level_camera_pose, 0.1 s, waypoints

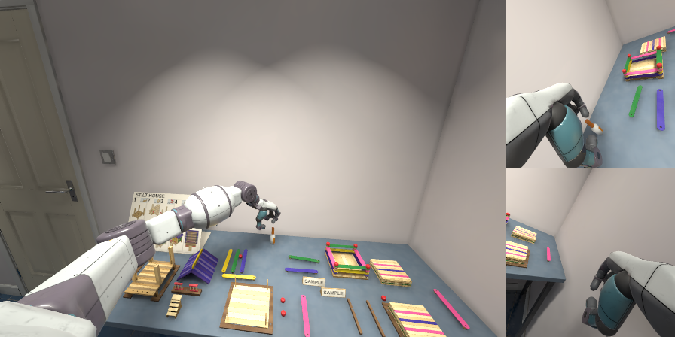R 686 542 119, 23 94 26, 63 -35 70, 6, tips 24 39 133, 26 78 135, 8 54 93. L 75 553 824, 4 100 5, -78 6 -62, 26, tips 24 -26 134, 25 -91 136, 9 -54 92. Base. Camera 713, 0 30 96, 100 0 0
R672635280523594526563465570006t500500500i500500500m500500500 L519638456504600505422506438026t500500500i500500500m500500500 B500500500

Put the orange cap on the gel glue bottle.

R672636280523594526563466570006 L515636448504600504422505438040t497511513i497490514
